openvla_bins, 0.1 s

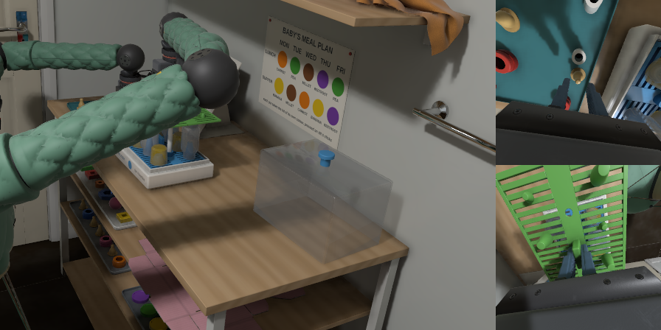R -218 -184 1681, -10 90 42, -84 15 -52, 12. L -395 -156 1961, -10 90 43, 51 42 -75, 32. Camera 798, 10 -90 -42

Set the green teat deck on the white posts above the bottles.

121 124 139 127 127 128 0 128 128 128 128 128 128 74
